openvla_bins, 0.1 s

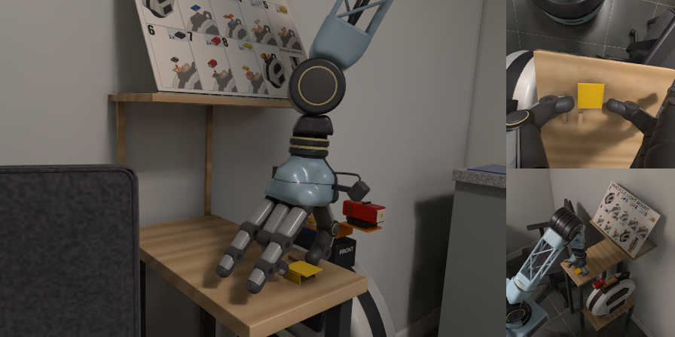R 69 155 609, -8 99 11, -72 2 -70, 50, tips 0 -38 160, 30 124 157, 0 36 162, -30 124 157. Base. Camera 1059, 3 -99 -15

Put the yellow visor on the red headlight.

129 129 128 128 128 128 84 128 128 128 128 128 128 128 128 128 128 128 128 128 128 128
